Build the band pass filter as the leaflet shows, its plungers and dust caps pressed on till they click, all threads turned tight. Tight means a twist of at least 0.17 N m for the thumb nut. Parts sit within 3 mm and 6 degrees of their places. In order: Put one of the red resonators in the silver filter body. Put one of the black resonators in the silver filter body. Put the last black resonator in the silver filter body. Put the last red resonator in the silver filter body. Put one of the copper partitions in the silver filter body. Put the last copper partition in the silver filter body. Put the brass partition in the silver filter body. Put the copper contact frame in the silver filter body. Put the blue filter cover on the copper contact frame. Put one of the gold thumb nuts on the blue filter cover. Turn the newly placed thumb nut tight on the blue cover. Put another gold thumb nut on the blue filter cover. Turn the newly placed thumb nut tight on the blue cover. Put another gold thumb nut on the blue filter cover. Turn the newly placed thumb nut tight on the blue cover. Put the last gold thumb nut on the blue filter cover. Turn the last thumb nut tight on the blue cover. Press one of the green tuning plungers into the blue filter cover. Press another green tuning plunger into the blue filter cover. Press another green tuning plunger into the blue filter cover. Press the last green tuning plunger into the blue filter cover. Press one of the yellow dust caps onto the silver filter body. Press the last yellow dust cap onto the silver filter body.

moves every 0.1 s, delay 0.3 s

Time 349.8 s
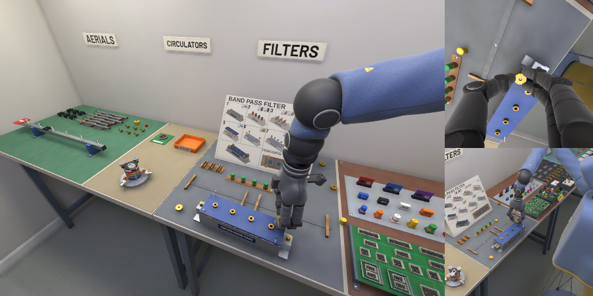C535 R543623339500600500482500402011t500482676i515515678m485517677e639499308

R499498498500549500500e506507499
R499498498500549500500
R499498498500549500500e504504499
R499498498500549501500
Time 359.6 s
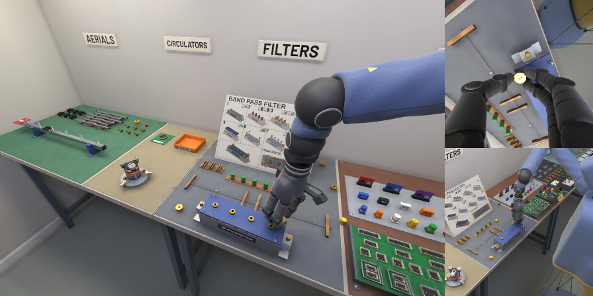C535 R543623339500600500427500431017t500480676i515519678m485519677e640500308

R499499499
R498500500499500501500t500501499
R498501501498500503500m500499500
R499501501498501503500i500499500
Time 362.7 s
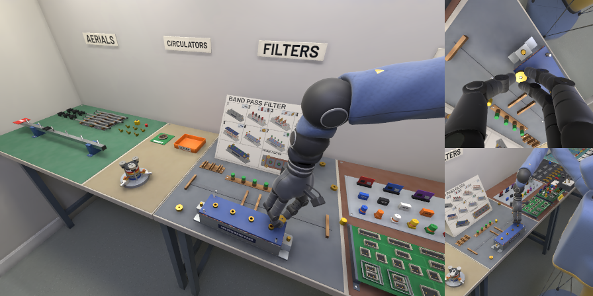C535 R543623339496600499406496467009t500483675i515519678m485510676e644504306

R501499496500514500500e503503498
Rt500520490i500477490
hold
R500499497499502499500
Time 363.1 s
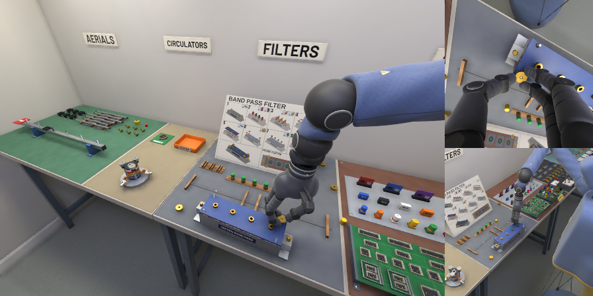C535 R544623339495600501400495505009t500484675i515519678m485511677e646505305

R500499496499516500500
R500499494500535500500
R500499494500538500500e502503499
R500500496499522500500i500480491m500480491
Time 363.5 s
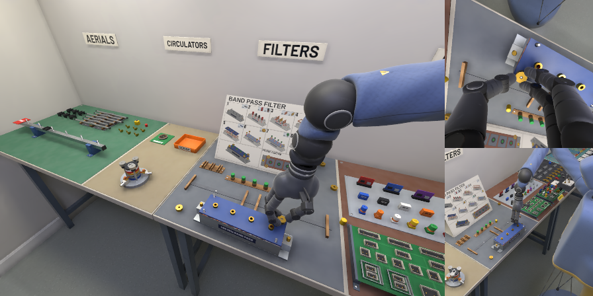C535 R544623338496600501401495514009t500484675i515519678m485512677e646505305

R500500497499508500500i500481492m500476490
hold
hold
R500500497499519499500
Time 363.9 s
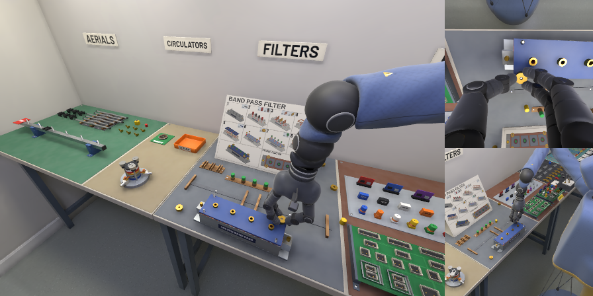C535 R544623338496600503412495547009t500485674i515517677m485516678e646505306

R500500497499534500500
R500500498500526500500t500518491m500476489e501503500
R501500498500511500500
hold
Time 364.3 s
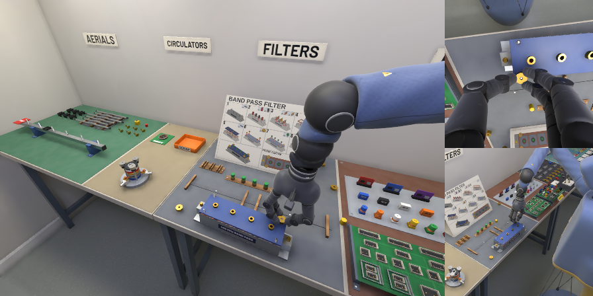C535 R544623337497600503426495567009t500485674i515517677m485516678e646506306

hold
Rt500513494i500486494m500481492
Rt500505498i500495498m500493498
Rt500499500i500501500m500501500
Rt500498500i500502500m500502500
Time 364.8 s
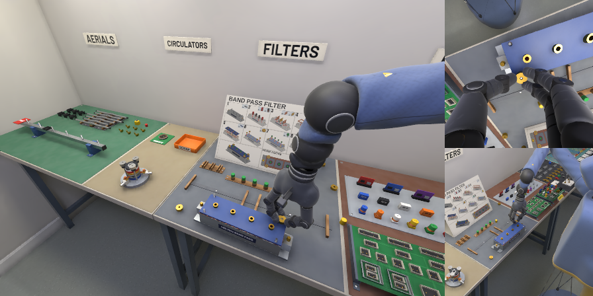C535 R544623337497600504432495573010t500485674i515517678m485517678e646506306

Rt500498500
hold
Rt500501500
Rm500498499
Rm500497499
hold
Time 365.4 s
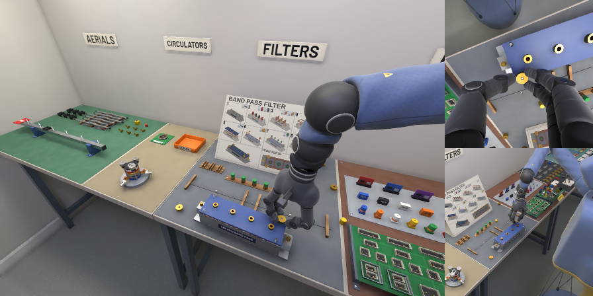C535 R544623337497600504432495573015t500483674i515520678m485521679e646506306

hold
R500497500500482499500m500496499
R501494501500462499500i500498499e503497495
R501493501500454499500e504495494
R500494500500454500500e502496495
R499496500500454500500i500496499m500497499e502497497
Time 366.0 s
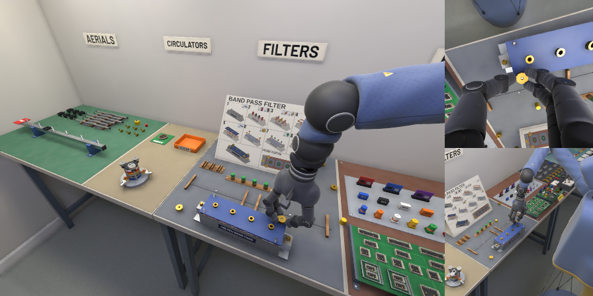C535 R544622337496600502411496545014t500484674i515521678m485519678e646505305

R499499500500453500500i500498500e500498499
R498502500500452499500i500501500m500499500
R498503500501452499500
R498505499500453499500e496500504
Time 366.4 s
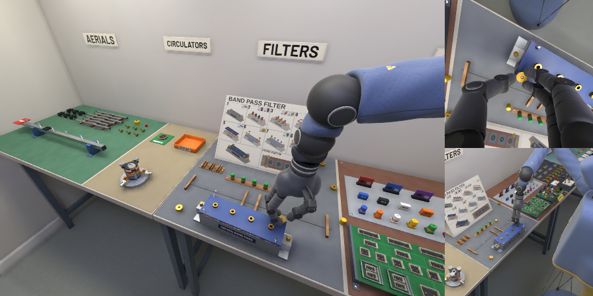C535 R544621338495600500401495486012t500484674i515518677m485518678e646503304

R500505498500464499500m500502501e497499502
R501504496500483499500m500505503
Rm500507504
R503503496499500499500i500499501m500509505
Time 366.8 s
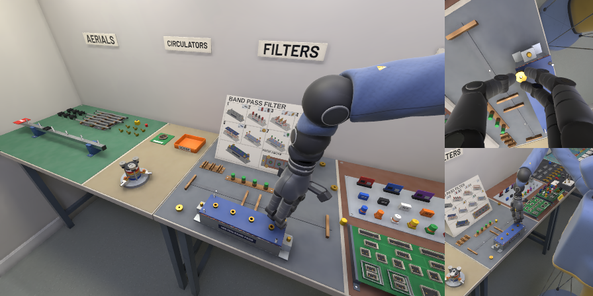C535 R543622339496600498429496430010t500484674i515520677m485513675e644501306

Rm500511505
R501503495500500498500m500512505
R498502495501500496500m500513505
R497502496502500495500m500514505
